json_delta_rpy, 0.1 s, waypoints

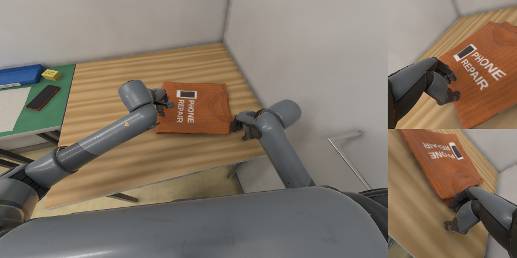R 393 -229 21, -15 -5 -99, 93 33 -15, 35, tips 17 21 123, 26 73 124, 6 72 124, -15 72 121. L 513 79 64, -1 -5 -100, -99 15 0, 28, tips 17 -24 123, 25 -67 124, 6 -70 124, -15 -71 121. Base. Camera 116 -7 564, 50 -5 -86, -10 -99 0

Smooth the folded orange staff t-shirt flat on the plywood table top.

{"right": {"position": {"x": -0.2, "y": 0.0, "z": -1.6}, "rotation": {"roll": -0.5, "pitch": 0.6, "yaw": 0.0}, "grip": 0.38, "thumb": {"thumb_x": -0.1, "thumb_y": -0.7, "thumb_z": -0.3}, "index": {"index_x": -0.1, "index_y": 2.3, "index_z": 0.7}, "middle": {"middle_x": 0.0, "middle_y": 0.2, "middle_z": 0.1}, "ring": {"ring_x": -0.2, "ring_y": 0.0, "ring_z": 0.2}}, "left": {"position": {"x": -17.2, "y": -0.7, "z": -3.7}, "rotation": {"roll": 0.2, "pitch": 0.7, "yaw": 0.0}, "grip": 0.25, "thumb": {"thumb_x": 0.1, "thumb_y": -2.9, "thumb_z": 0.0}, "index": {"index_x": -0.4, "index_y": 0.0, "index_z": -0.1}, "middle": {"middle_x": 0.0, "middle_y": 0.2, "middle_z": 0.1}, "ring": {"ring_x": -0.3, "ring_y": 0.4, "ring_z": 0.0}}}
